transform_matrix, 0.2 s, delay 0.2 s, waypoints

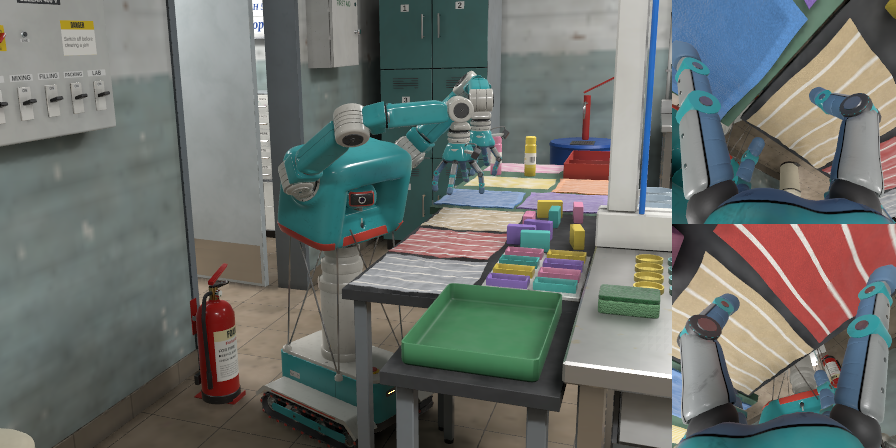R 568 -121 122, -1 0 -100, -94 -35 1, 113, tips 0 -63 124, 92 0 112, 0 63 124, -92 0 112. L 476 126 125, 0 1 -100, 94 34 0, 70, tips 0 42 123, 92 0 112, 0 -42 123, -96 0 109. Base. Camera 1690 -1742 509, -68 69 -24, 72 69 -3
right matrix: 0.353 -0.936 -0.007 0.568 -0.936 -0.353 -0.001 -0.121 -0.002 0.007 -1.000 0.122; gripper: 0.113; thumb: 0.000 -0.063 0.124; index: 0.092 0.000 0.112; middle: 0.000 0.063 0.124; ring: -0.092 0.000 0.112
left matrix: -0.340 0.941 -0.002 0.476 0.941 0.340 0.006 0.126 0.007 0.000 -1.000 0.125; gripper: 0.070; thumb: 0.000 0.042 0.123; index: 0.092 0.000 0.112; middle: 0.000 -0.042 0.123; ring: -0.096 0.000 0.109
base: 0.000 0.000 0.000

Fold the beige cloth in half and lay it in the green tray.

right matrix: 0.353 -0.936 -0.007 0.567 -0.936 -0.353 0.000 -0.116 -0.003 0.007 -1.000 0.114; gripper: 0.108; thumb: 0.000 -0.060 0.123; index: 0.095 0.000 0.109; middle: 0.000 0.060 0.123; ring: -0.096 0.000 0.108
left matrix: -0.340 0.941 -0.002 0.479 0.941 0.340 0.006 0.125 0.007 0.001 -1.000 0.116; gripper: 0.069; thumb: 0.000 0.041 0.123; index: 0.096 0.000 0.108; middle: 0.000 -0.042 0.122; ring: -0.097 0.000 0.109
